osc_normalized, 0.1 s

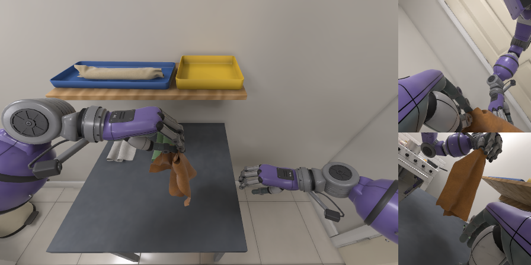R 387 -160 92, 13 48 -87, 22 84 50, 34, tips 14 23 124, 21 72 125, 4 72 125, -13 72 122. L 379 53 302, 10 -56 -82, -15 81 -57, 0, tips 17 -48 121, 23 -60 126, 4 -53 124, -13 -51 122. Base. Head 0 45. Camera 166 0 561, 71 0 -70, 0 -100 0

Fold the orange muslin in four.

[0.000, 0.000, 0.000, 0.000, 0.000, 0.000, 0.29, 0.000, 0.000, 0.000, 0.000, 0.000, 0.000, 0.000, 0.000, 0.000, 0.000, 0.000, 0.000, 0.000, 0.000, 0.000, 0.000, 0.000, 0.000, 1.00, 0.000, 0.000, 0.000, 0.000, 0.000, 0.000, 0.000, 0.000, 0.000, 0.000, 0.000, 0.000, 0.000, 0.000, 0.000, 0.000, 0.000]
